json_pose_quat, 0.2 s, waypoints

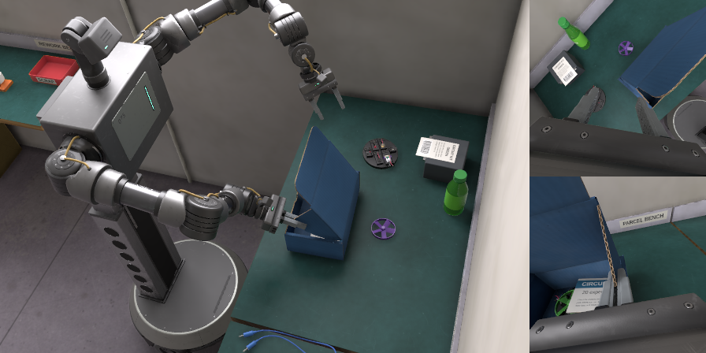R 623 -29 161, 93 7 -35, 8 -100 1, 3. L 636 281 358, 46 -20 -87, -79 -54 -29, 63. Base. Camera 1026 -950 1664, -30 55 -78, 94 33 -13
{"right": {"position": [0.623, -0.029, 0.161], "rotation": [0.018, -0.822, -0.034, -0.568], "gripper": 0.003}, "left": {"position": [0.636, 0.281, 0.358], "rotation": [0.029, -0.839, 0.480, -0.256], "gripper": 0.063}, "base": [0.000, 0.000, 0.000]}

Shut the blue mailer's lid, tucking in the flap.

{"right": {"position": [0.622, -0.029, 0.160], "rotation": [0.020, -0.822, -0.035, -0.568], "gripper": 0.000}, "left": {"position": [0.648, 0.246, 0.363], "rotation": [0.046, -0.807, 0.552, -0.205]}}
